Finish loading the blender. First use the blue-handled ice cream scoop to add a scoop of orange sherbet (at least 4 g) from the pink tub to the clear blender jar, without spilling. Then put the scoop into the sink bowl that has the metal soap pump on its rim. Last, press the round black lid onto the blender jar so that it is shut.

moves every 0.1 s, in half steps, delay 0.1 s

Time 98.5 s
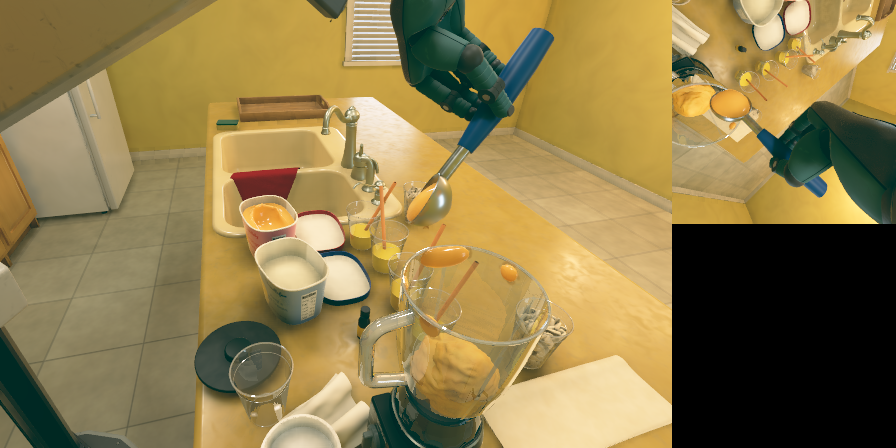C532 R535523339577555467496555584017t516529622i519562622m504560622r488556618l473556607e479491333

hold
hold
hold
hold
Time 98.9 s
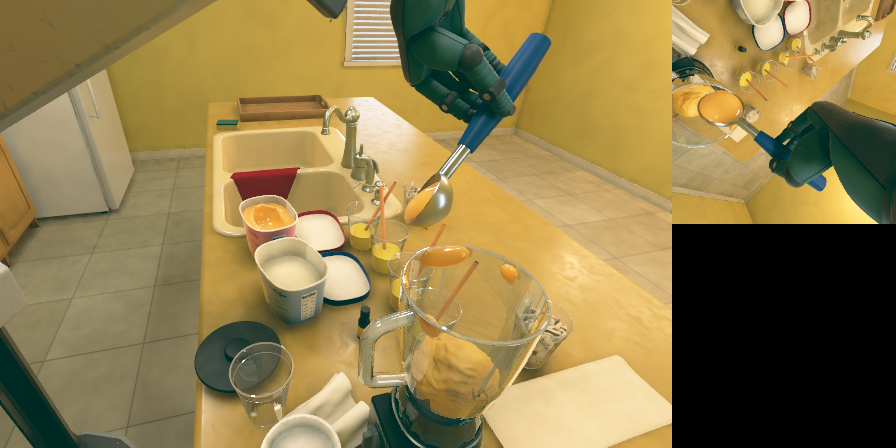C532 R535523339577555467496555584017t515528622i524559622m504559622r489558619l473556607e479491333

hold
hold
hold
hold
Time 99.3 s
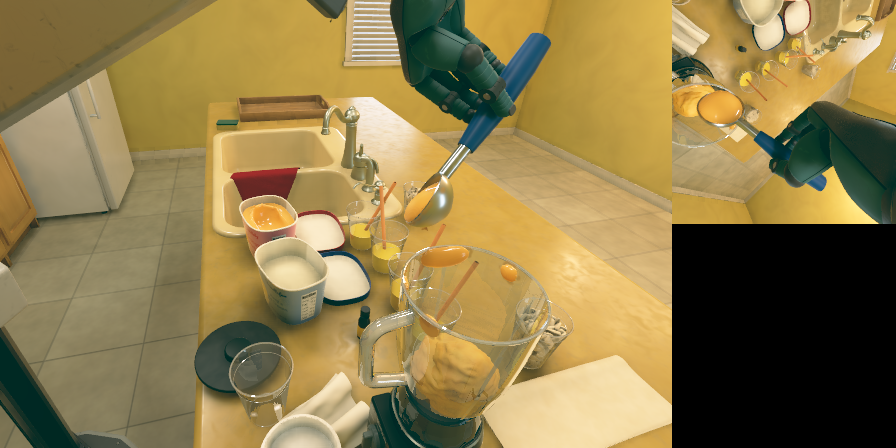C532 R535523339577555467496555584017t515528623i524559622m504559622r489558619l473556607e479491333

hold
hold
R491504517504506502500t504535484m501493497l501500500
R481510541506512504500
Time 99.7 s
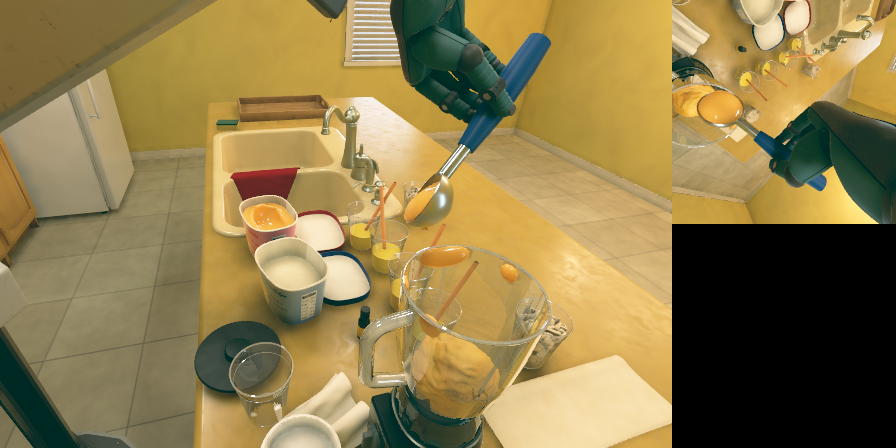C532 R535523339577555467496555584017t515528623i524559622m504559622r489558619l473556607e479491333

R470516564510518507500
R463518578511522509500
R460522585513524509500
R460524589513524509500
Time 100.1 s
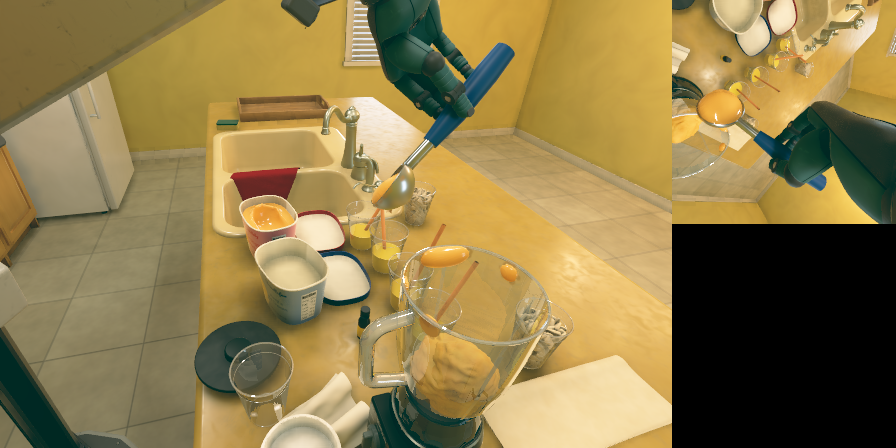C532 R531526350571559463503550586017t515528623i524559622m505560622r489558619l474557607e474493345

R458524589515524511500
R458524589515524511500i496480492r500496499l500499500
R458526589515526511500
R458526587515526511500
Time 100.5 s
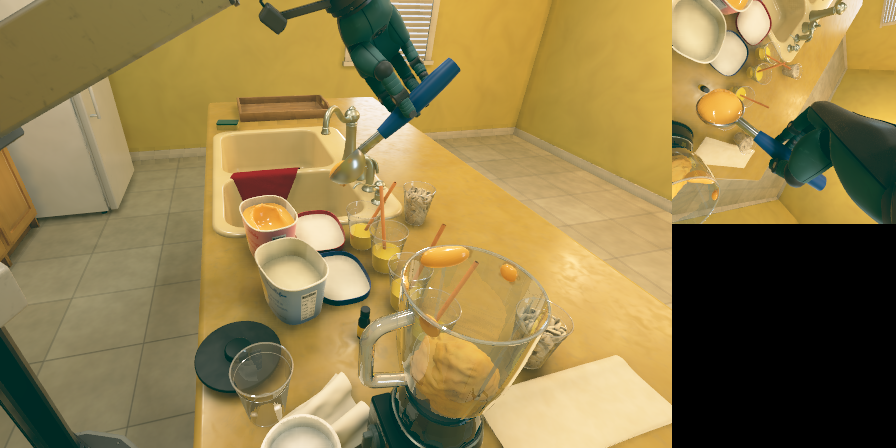C532 R522532369559568457516542589017t515528623i524559622m505560622r489558619l474557607e468497363

R458528587515524511500t504535484i494478492r500494498
R456530585515524511500
R456532585515526511500
R456534585515528511500t507535483i502482494l499500500
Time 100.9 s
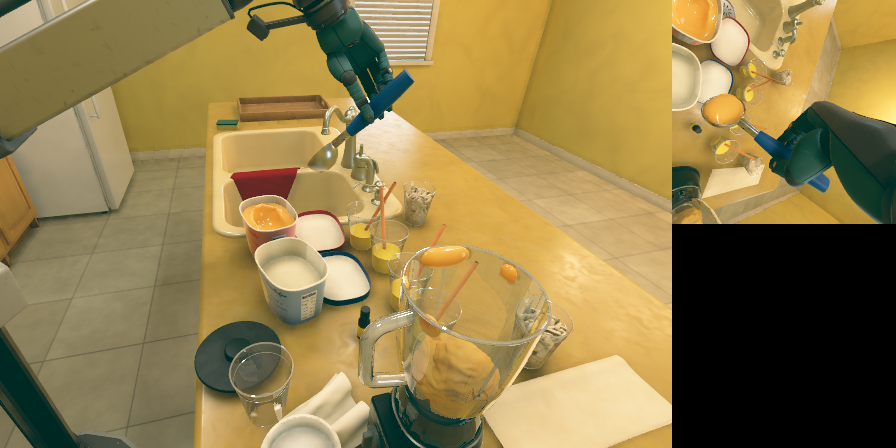C532 R512539389545577455530534589016t515528622i521560622m505559622r488557619l474556607e463501380

R456536585515528511500
R456538581515526511500
R456538581517526511500t504532485i501478493
R454540581517528511500i500476492
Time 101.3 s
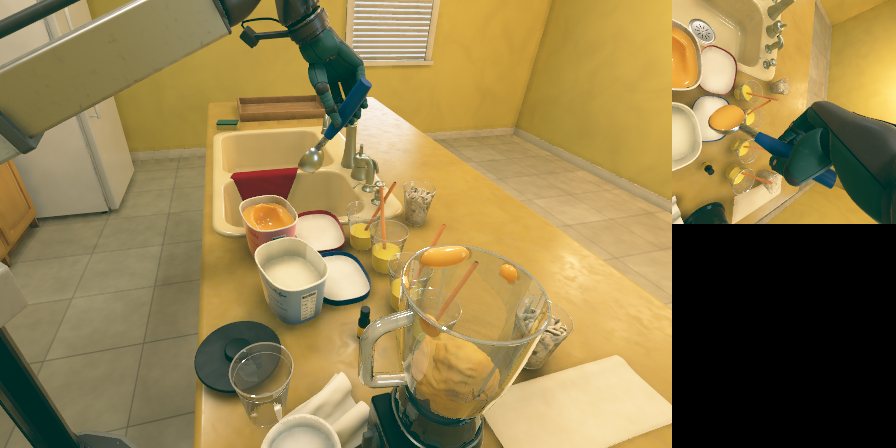C532 R501548410528586457548527584015t517532621i520563623m505559622r489554618l473556607e457507396

R454544579517530513500
R455544577517528513500
R455546577517528511500
R452546579517528511500
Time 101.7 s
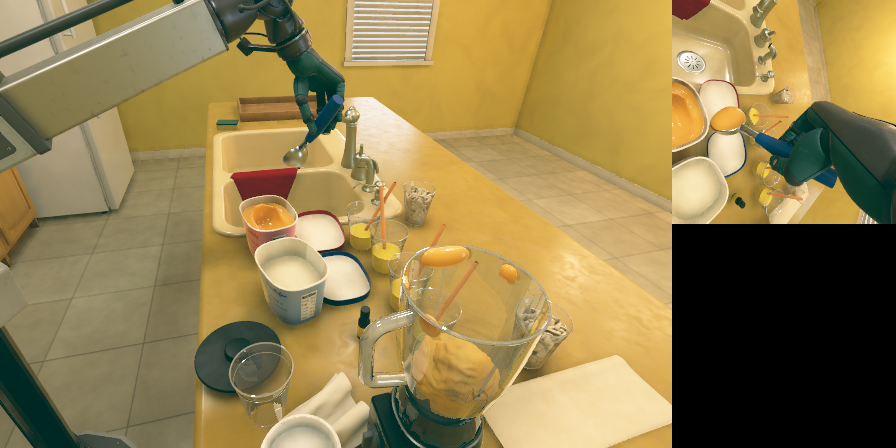C532 R491558428511592463563522575014t517531621i518563623m504559622r489553618l473556607e451514411

R452546579517530513500t502530486
R452546579517530513500
R453546577517528511500
R452548579517528511500
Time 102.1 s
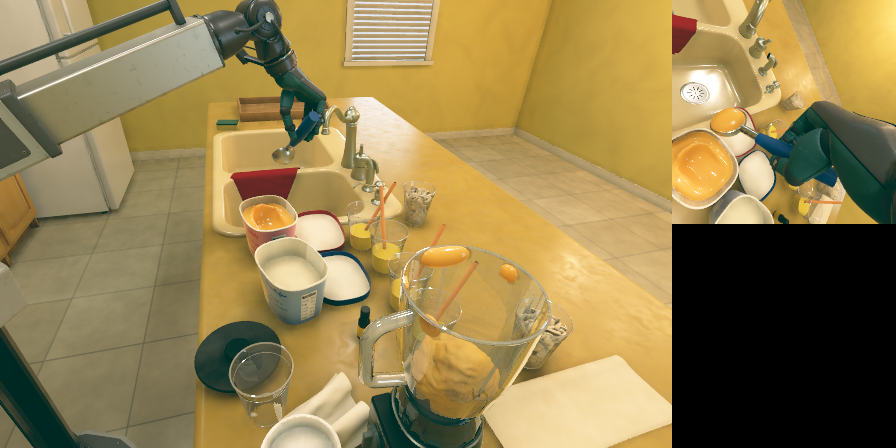C532 R480568447496596474576520562014t516531621i518563623m504559622r489553618l473556607e445522424

R452546579517528511500
R450546579517530513500
R451546577517530513500
R451550577515528511500
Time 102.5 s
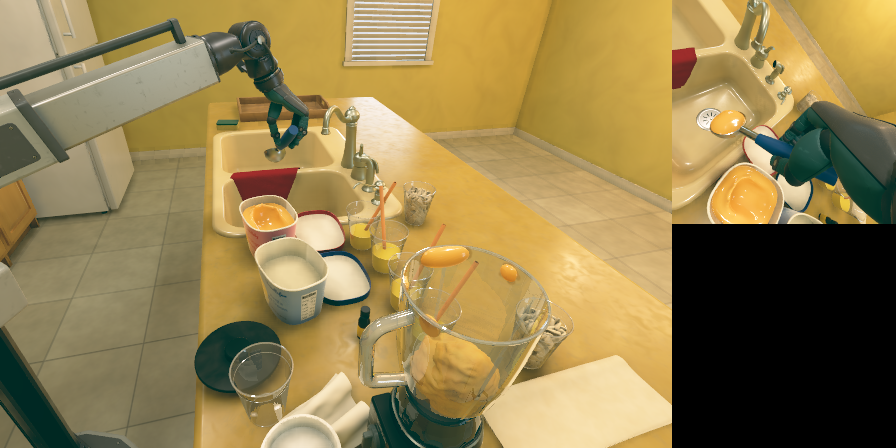C532 R469579465484598488586520547014t516531621i518563623m504559622r489553618l473556607e438531438

R455556573515526509500t502530486
R459564569515524509500
R466574564513520509500
R470584556510516507500
